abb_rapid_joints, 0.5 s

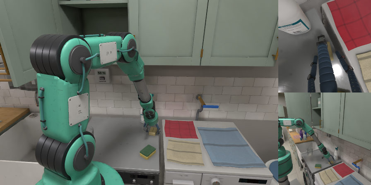R joints 33 9 73 66 67 5 -105, 690 -398 34, 45 -20 -87, 5 -97 25, 89. Torso joints 242. Camera -417 -177 802, 92 -9 -38, -11 -99 -1
MoveAbsJ [32.7,9.2,73.2,66.3,66.9,4.7,-104.8], vmax, fine, tool0;
g_MoveTo 89.0;
Set_torso [242.0];

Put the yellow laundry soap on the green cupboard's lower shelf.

MoveAbsJ [32.6,9.9,73.7,65.0,67.0,4.7,-104.7], vmax, fine, tool0;
